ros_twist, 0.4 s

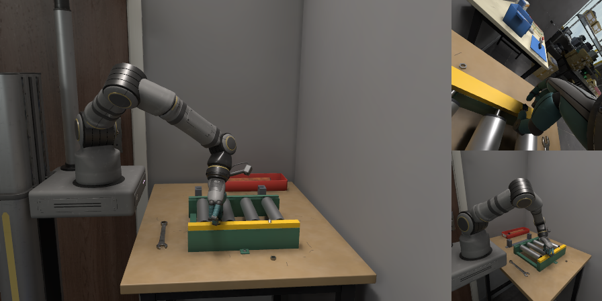R 407 -191 76, 1 0 -100, -31 -95 0, 14, tips 14 21 90, 14 58 92, 5 36 62. Base. Camera 343 -1092 465, 9 97 -21, 100 -9 1

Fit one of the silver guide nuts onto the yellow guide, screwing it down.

twist: {linear: {x: 0.004, y: -0.002, z: 0.000}, angular: {x: -0.01, y: 0.01, z: 2.07}}
gripper: {position: 0.014}
thumb: {thumb_x: 0.000, thumb_y: 0.000, thumb_z: 0.000}
index: {index_x: 0.000, index_y: 0.000, index_z: 0.000}
middle: {middle_x: 0.000, middle_y: 0.000, middle_z: 0.000}
cmd_vel: {linear: {x: 0.000, y: 0.000}, angular: {z: 0.000}}
